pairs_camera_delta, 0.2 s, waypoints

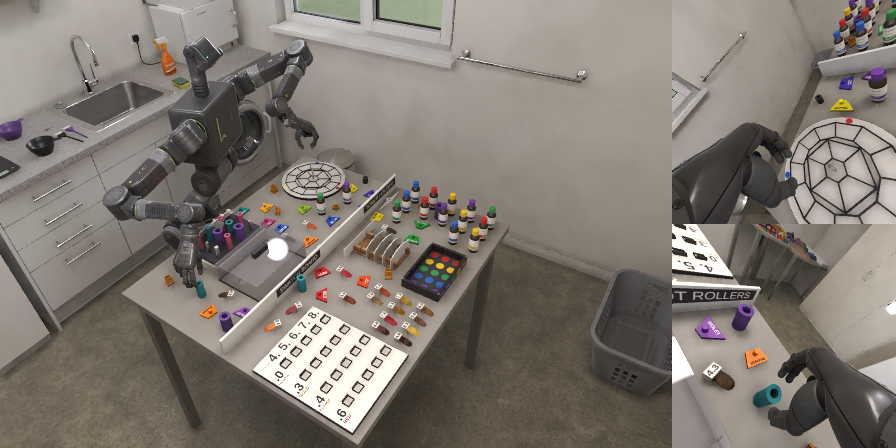R -466 181 1759, 6 77 63, -18 63 -76, 44, tips 15 17 124, 24 76 126, 6 77 125, -10 40 66, -21 40 59. L -123 -335 2242, 6 77 63, -96 23 -18, 28, tips 15 -25 124, 24 -68 125, 7 -68 125, -10 -40 66, -22 -39 59. Base. Camera 1313, -6 -77 -63

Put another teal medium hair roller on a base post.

R: position x=+1 y=+9 z=+5 rotation rx=+0.0 ry=-0.4 rz=-0.5 grip=-19 thumb thumb_x=+0 thumb_y=+12 thumb_z=+0 index index_x=+0 index_y=-12 index_z=+0 middle middle_x=+0 middle_y=-11 middle_z=+0 ring ring_x=+0 ring_y=+0 ring_z=+0 little little_x=+0 little_y=+0 little_z=-1 | L: position x=+1 y=+0 z=+0 rotation rx=-0.2 ry=-0.7 rz=+0.0 grip=-1 thumb thumb_x=-1 thumb_y=+0 thumb_z=+0 index index_x=+0 index_y=+0 index_z=+0 middle middle_x=+0 middle_y=+0 middle_z=+0 ring ring_x=+0 ring_y=+0 ring_z=+0 little little_x=+0 little_y=+0 little_z=+0 | base forward=+0 left=+0 turn_left=+0.0
